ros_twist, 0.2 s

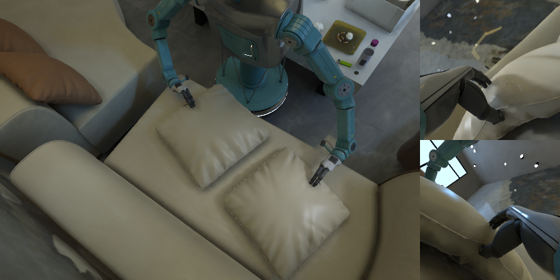R 461 -95 506, 37 79 -49, 20 44 87, 56, tips 15 17 124, 21 86 126, 4 90 125. L 473 590 505, 81 -10 -57, -57 7 -82, 77, tips 15 -3 125, 21 -94 125, 4 -94 125. Camera 994 476 1777, -31 -27 -91, -57 82 -6

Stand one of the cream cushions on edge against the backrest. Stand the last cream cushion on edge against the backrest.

right_twist: {linear: {x: 0.000, y: 0.000, z: 0.000}, angular: {x: 0.00, y: 0.00, z: 0.00}}
right_gripper: {position: 0.012}
right_thumb: {thumb_x: 0.003, thumb_y: 0.038, thumb_z: -0.014}
right_index: {index_x: 0.003, index_y: -0.039, index_z: -0.010}
right_middle: {middle_x: 0.000, middle_y: -0.036, middle_z: -0.005}
left_twist: {linear: {x: 0.000, y: 0.000, z: 0.000}, angular: {x: 0.00, y: 0.00, z: 0.00}}
left_gripper: {position: 0.027}
left_thumb: {thumb_x: 0.006, thumb_y: -0.085, thumb_z: -0.015}
left_index: {index_x: -0.005, index_y: 0.058, index_z: -0.006}
left_middle: {middle_x: 0.000, middle_y: 0.033, middle_z: -0.004}
